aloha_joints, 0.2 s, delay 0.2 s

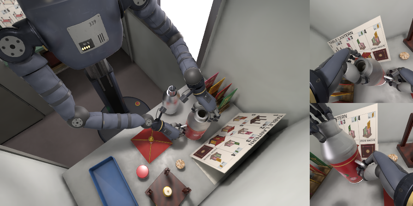R joints 33 0 -80 58 -20 -18 127, 498 198 113, 0 77 -64, 100 0 1, 0, tips 15 40 124, 23 48 125, 7 49 125, -10 41 60, -22 41 55. L joints 12 31 -18 111 12 -80 49, 529 267 251, 4 -12 -99, -93 -36 0, 80, tips 15 -5 125, 21 -89 125, 4 -111 123, -13 -103 122, -27 -91 108. Torso joints 929. Base. Camera 690 -97 1064, -38 24 -89, 58 82 -2
[0.206, 0.544, -0.310, 1.934, 0.218, -1.388, 0.850, 0.83, 0.015, -0.005, 0.125, 0.021, -0.089, 0.125, 0.004, -0.111, 0.123, -0.013, -0.103, 0.122, -0.027, -0.091, 0.108, 0.584, 0.008, -1.395, 1.008, -0.357, -0.315, 2.217, 0.00, 0.015, 0.040, 0.124, 0.023, 0.048, 0.125, 0.007, 0.049, 0.125, -0.010, 0.041, 0.060, -0.022, 0.041, 0.055, 0.929, 0.000, 0.000, 0.000]

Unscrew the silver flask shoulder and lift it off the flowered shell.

[0.279, 0.525, -0.386, 1.924, 0.136, -1.514, 0.830, 0.79, 0.015, -0.002, 0.125, 0.021, -0.090, 0.125, 0.004, -0.094, 0.125, -0.013, -0.093, 0.122, -0.028, -0.093, 0.108, 0.584, 0.007, -1.396, 1.008, -0.357, -0.316, 2.217, 0.00, 0.015, 0.043, 0.123, 0.024, 0.049, 0.124, 0.006, 0.048, 0.124, -0.010, 0.041, 0.060, -0.021, 0.041, 0.055, 0.929, 0.000, 0.000, 0.000]
